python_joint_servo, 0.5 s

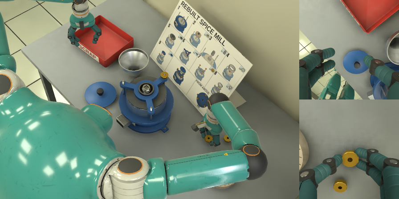R joints 80 64 -87 98 87 -67 -9, 463 -258 25, 0 0 -100, 49 87 0, 20, tips 0 -19 146, 12 18 147, -12 18 147. L joints 115 82 -108 106 -72 74 -8, 441 318 203, 0 1 -100, 66 -75 -1, 48, tips 0 33 146, 12 -32 146, -12 -32 146. Torso joints 479. Base. Camera -293 -529 1382, 46 34 -82, 60 -80 1
right.servo_j([1.400, 1.117, -1.525, 1.709, 1.515, -1.176, -0.154])
right.gripper.move(0.020)
right.move_thumb(0.000, -0.019, 0.146)
right.move_index(0.012, 0.018, 0.147)
right.move_middle(-0.012, 0.018, 0.147)
left.servo_j([2.001, 1.424, -1.884, 1.857, -1.257, 1.286, -0.140])
left.gripper.move(0.048)
left.move_thumb(0.000, 0.033, 0.146)
left.move_index(0.012, -0.032, 0.146)
left.move_middle(-0.012, -0.032, 0.146)
torso.move(0.479)
base.move(0.000, 0.000, 0.000)

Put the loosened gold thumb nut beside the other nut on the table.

right.servo_j([1.385, 1.106, -1.529, 1.694, 1.504, -1.163, -0.156])
right.gripper.move(0.006)
right.move_thumb(0.000, -0.006, 0.141)
right.move_index(0.012, 0.008, 0.143)
right.move_middle(-0.012, 0.009, 0.144)
left.gripper.move(0.049)
left.move_thumb(0.000, 0.034, 0.146)
left.move_index(0.012, -0.032, 0.147)
